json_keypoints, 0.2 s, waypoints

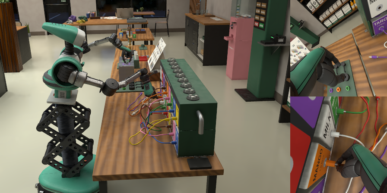R 661 -3 59, 57 33 -75, -18 -84 -51, 0, tips 10 47 122, 16 55 126, 7 45 63, -10 42 56, -22 42 51. L 468 328 267, 1 1 -100, -98 -18 -1, 13, tips 15 -27 124, 15 -67 126, 7 -44 74, -10 -40 66, -21 -39 59. Base. Camera 310 -2095 875, 12 93 -36, 99 -13 -2
{"right": {"points": [592.4, -42.9, 148.4, 663.1, 5.6, 63.9, 659.5, -11.1, 53.6], "thumb": [10.0, 47.0, 121.6], "index": [16.0, 54.9, 126.3], "middle": [6.5, 45.0, 63.0], "ring": [-10.3, 42.1, 56.3], "little": [-21.9, 42.2, 51.1]}, "left": {"points": [467.2, 326.9, 386.7, 451.8, 324.7, 266.5, 484.6, 330.7, 266.8], "thumb": [15.2, -26.8, 124.3], "index": [15.1, -66.6, 125.6], "middle": [6.7, -43.6, 73.8], "ring": [-9.6, -40.5, 65.8], "little": [-21.1, -38.7, 59.4]}, "base": [0.0, 0.0, 0.000]}

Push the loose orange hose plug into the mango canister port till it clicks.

{"right": {"points": [608.8, -45.8, 150.6, 681.4, 3.1, 68.0, 678.1, -13.7, 57.6], "thumb": [17.8, 64.6, 113.5], "index": [21.9, 25.8, 112.5], "middle": [6.5, 45.0, 62.8], "ring": [-10.7, 42.3, 55.9], "little": [-21.3, 41.5, 52.0]}, "left": {"points": [471.8, 327.0, 384.4, 455.9, 324.8, 264.3, 488.5, 330.7, 264.5], "thumb": [15.2, -27.1, 124.2], "index": [15.2, -66.8, 124.9], "middle": [6.6, -43.7, 74.0], "ring": [-9.7, -40.4, 65.0], "little": [-20.9, -38.9, 58.8]}, "base": [0.1, 0.0, 0.000]}
